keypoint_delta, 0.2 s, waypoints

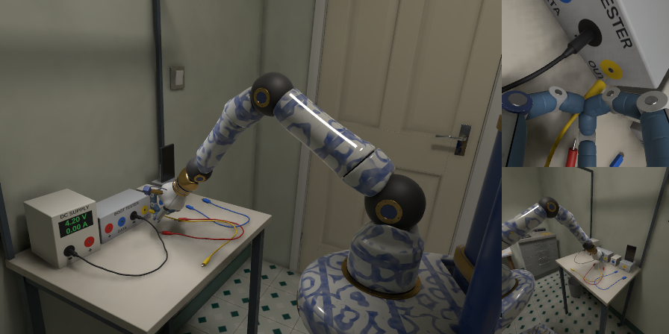R -273 522 1017, -58 74 34, 13 -33 94, 1, tips 0 -9 133, 6 3 130, -7 7 133. Base. Camera 564, 2 33 94, 100 -5 0

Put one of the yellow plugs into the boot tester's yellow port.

R497500500501499504500502496t500506497i497499498m507494494 B500500500
